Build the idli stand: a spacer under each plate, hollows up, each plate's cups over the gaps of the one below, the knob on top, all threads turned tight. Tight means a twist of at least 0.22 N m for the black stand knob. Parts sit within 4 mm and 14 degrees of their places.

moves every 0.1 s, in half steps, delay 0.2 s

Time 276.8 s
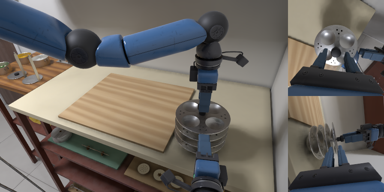C534 R538605347520499598500400499017e451585273 L543596372500600501479501402054e463542370

hold
hold
hold
hold
hold
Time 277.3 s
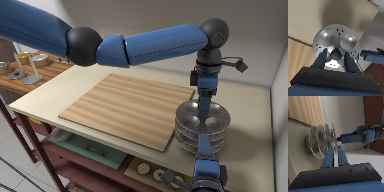C534 R538605347520499598500400499017e451585273 L543598372500600501479501402054e463542370

hold
L500502500500500500490
L500502500500500500460
L500500500500498500460
L500500500500494500460
L500500500500496500460
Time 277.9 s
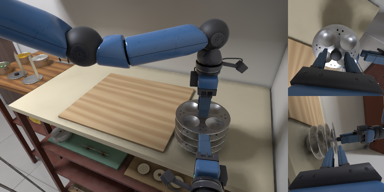C534 R538605347520499598500400499017e451585273 L544599372500600501479501402054e463541370

L500498500500498500463
hold
hold
hold
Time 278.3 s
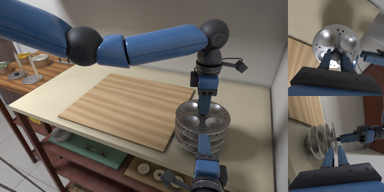C534 R538605347520499598500400499017e451585273 L544599372500600501482501402032e463541370

hold
L500498500500544500500
L500498500500588500500
L500498500500600500500
L500498500500602500500
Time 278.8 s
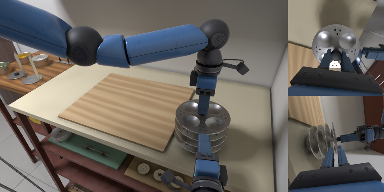C534 R538605347520499598500400499017e451585273 L544599372500600501443501418032e463541370

L500498500500604500500
L500498500500602500500
L500498500500602500500
L500498500500602500500
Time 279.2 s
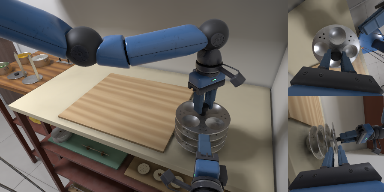C534 R538605347520499598500400499017e451585273 L544599372501600500404501472032e463542370

L500498500500604500500
L500498500500604500500
L500498500500602500500
L500498500500602500500
